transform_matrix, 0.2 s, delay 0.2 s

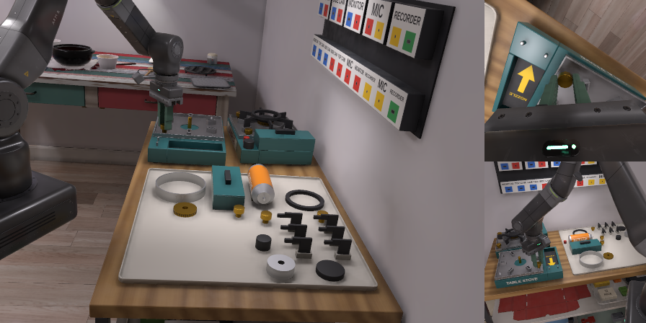R 566 -84 87, 1 0 -100, 41 91 0, 24. Base. Camera -517 -817 532, 85 37 -39, 43 -90 10
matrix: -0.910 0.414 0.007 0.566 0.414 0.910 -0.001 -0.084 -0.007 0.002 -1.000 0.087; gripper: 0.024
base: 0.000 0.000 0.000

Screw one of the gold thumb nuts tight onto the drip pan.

matrix: -0.574 0.819 0.003 0.566 0.819 0.574 -0.005 -0.084 -0.006 -0.001 -1.000 0.082; gripper: 0.001
